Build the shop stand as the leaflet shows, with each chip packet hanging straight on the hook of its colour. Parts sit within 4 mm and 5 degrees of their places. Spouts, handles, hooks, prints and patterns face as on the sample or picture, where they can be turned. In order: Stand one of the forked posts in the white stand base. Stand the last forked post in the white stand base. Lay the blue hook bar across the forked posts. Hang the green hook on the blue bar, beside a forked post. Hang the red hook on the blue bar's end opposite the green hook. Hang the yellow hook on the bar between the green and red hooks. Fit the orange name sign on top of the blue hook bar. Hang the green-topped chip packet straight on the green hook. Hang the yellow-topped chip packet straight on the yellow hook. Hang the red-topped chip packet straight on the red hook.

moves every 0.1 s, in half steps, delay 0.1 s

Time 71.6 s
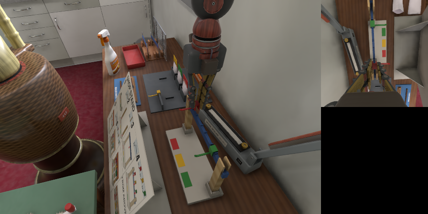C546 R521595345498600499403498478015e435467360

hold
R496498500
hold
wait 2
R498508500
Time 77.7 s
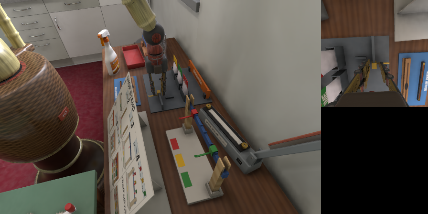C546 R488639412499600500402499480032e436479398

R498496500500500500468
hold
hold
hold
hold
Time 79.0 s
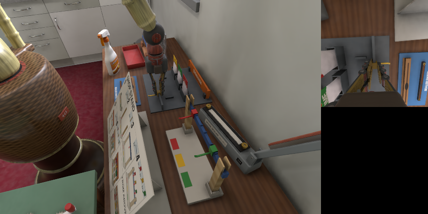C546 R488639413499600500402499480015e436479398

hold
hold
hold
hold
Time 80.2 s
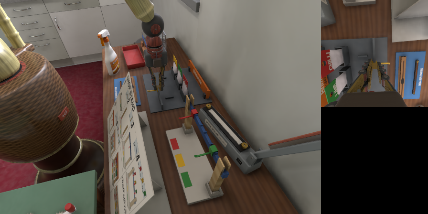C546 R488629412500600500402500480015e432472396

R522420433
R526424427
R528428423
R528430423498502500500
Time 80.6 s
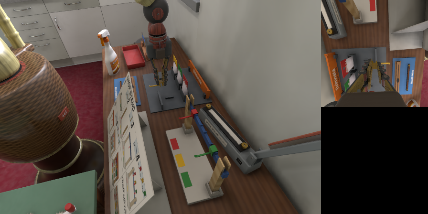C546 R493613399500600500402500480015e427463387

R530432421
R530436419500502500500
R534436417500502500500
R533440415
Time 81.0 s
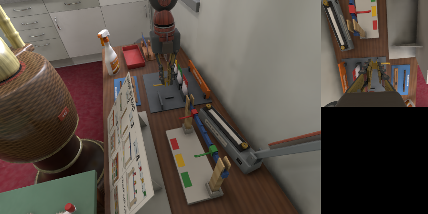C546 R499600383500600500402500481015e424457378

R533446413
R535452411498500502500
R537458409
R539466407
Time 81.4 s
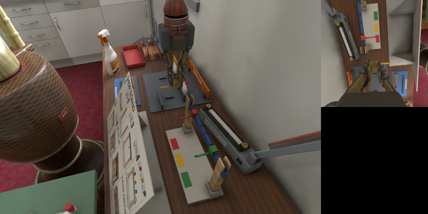C546 R507589365499600500402499482015e424455369

R541476407500498500500
R541488405500496500500
R541508407498496498500
R539526415498496498500
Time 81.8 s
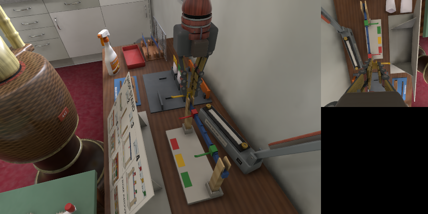C546 R516584346498600501402498481015e429459360

R534538431
R525542449500498498500
R513538470
R506526486
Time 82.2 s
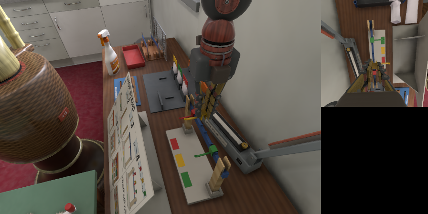C546 R524591331498600501402498478015e436469352

R500512496
hold
hold
hold
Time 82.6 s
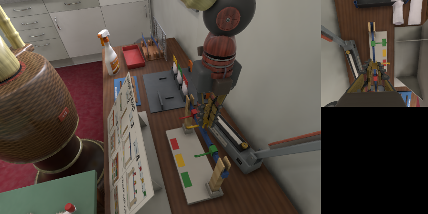C546 R525595329499600501402499478015e438472351

hold
R498506502498498500500
R498516502
R498520502
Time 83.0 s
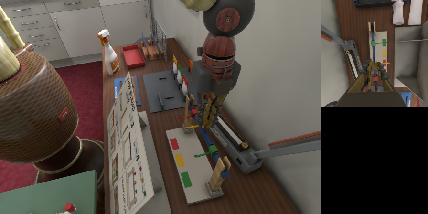C546 R525597329499600500403499477015e438472351

R498518500500500498500
R498518498
R496520498
R496522498
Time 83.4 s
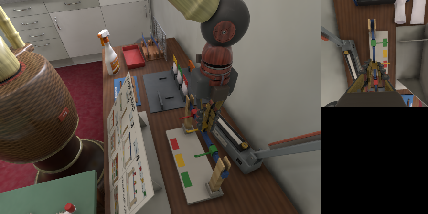C546 R525601329499600500403499477015e439474351

R496522500
R496512500
hold
hold
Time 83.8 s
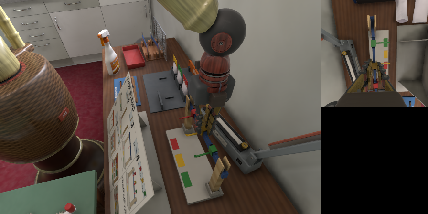C546 R525605329499600500403499477015e440476351

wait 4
R496494500
hold
hold
hold
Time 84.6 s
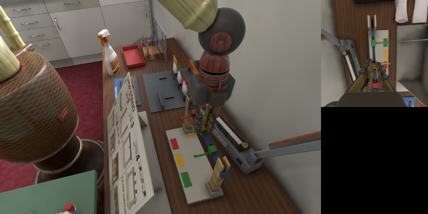C546 R524605329499600500403499478015e440476351

R498496500500500500512
hold
hold
hold
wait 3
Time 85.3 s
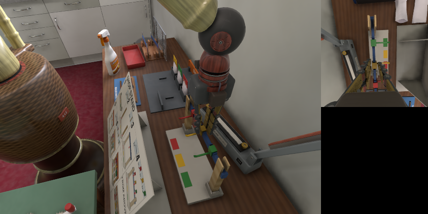C546 R524605329499600500403499478026e440476351

hold
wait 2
R498476500
R498452504
R503428526
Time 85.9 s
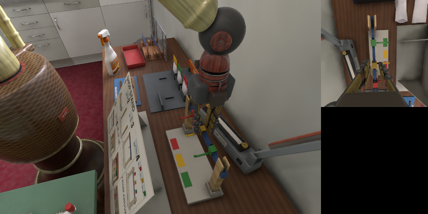C546 R524604329499600500403499478027e440475351

R506426552500500500497
R512436578
R515456594
R515476604
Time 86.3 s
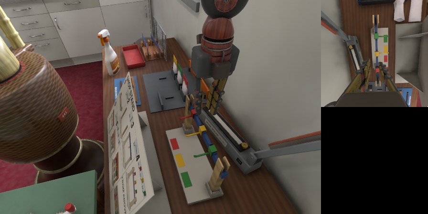C546 R526590339500600499403500477027e436468357

R515488606
R513500606
R513510606
R511520604
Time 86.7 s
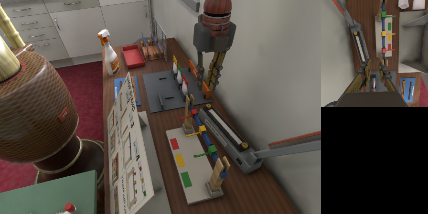C546 R530588361499600499403499478024e437467368

R511524602
R513528600
R513534600
R511538598
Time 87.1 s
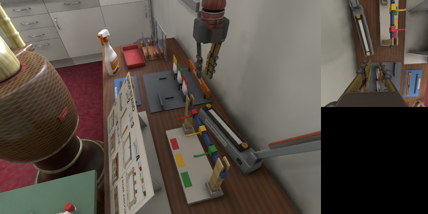C546 R533593383499600499403499477024e441472378

R509540598
R509542596
R511546596502502500500
R511548594
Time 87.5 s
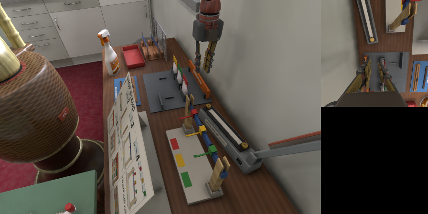C546 R535602404499600499403499478024e445481389

R511548594502502498500
R509548592502502498500
R507548588
R506546576502502498500
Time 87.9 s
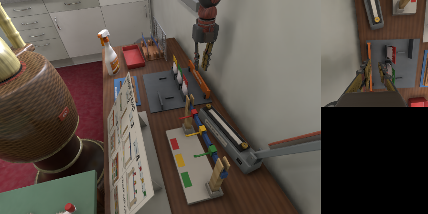C546 R538613424499600499402498479024e449493400

R508538564
R503528542
R501520526
hold
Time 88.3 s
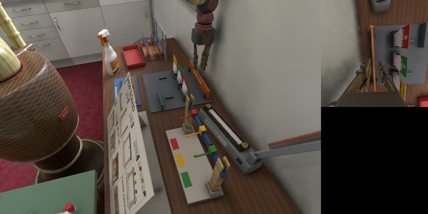C546 R540623438499600499402499480024e451504408

R498500502
R498494498
hold
hold
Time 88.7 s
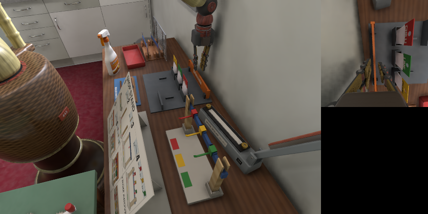C546 R540624439499600499402499480024e452506409

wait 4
R498514496
R500532496
R498544496
R498538498
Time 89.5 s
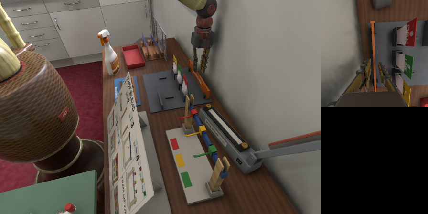C546 R540628439499600499402499480024e452509409

R496532498
R496524498
R496512498
hold
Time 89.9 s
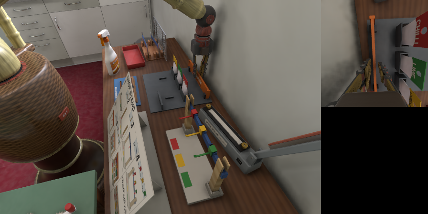C546 R540636439499600499402499480024e453514409

hold
R498496498500500500476
hold
hold
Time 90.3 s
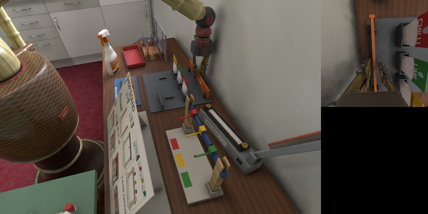C546 R540636439499600499402499480024e454515409

hold
hold
hold
hold
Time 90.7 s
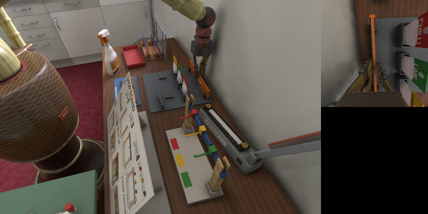C546 R540636439499600499402499480011e454515409

hold
hold
hold
hold
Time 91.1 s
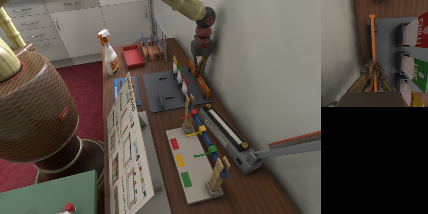C546 R541636439499600499402499480007e454515409

hold
R496476498
R496456496
R498436490
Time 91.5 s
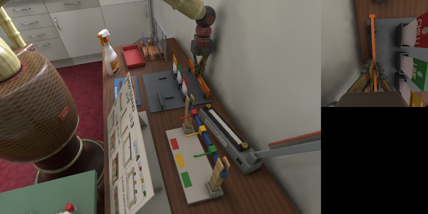C546 R540634439499600499402499480007e453514409

R495432480
R493424458
R490420436500498500500
R488420420
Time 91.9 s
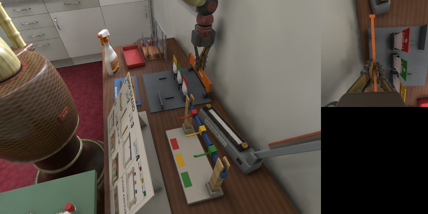C546 R540620433500600500402500480007e451502406

R483426412500498502500
R485430410498498502500
R485436408498498502500
R485438408
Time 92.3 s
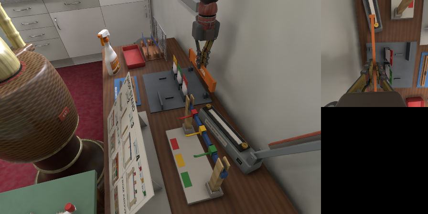C546 R537606415500600500402500478007e447486396

R485438406
R485440404
R483442402500498500500
R483446402
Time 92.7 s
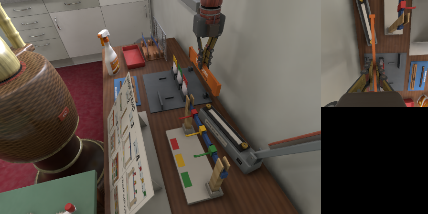C546 R534594395499600500403499478007e443475386

R483448400
R483452400
R483454398
R485458398498500500500
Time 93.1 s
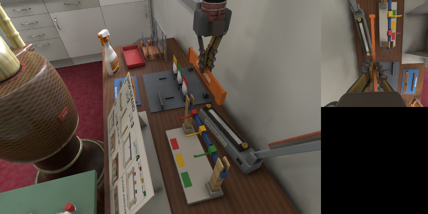C546 R531584375500600500403500477007e438467375

R483462396
R483468394
R481474393
R481486393
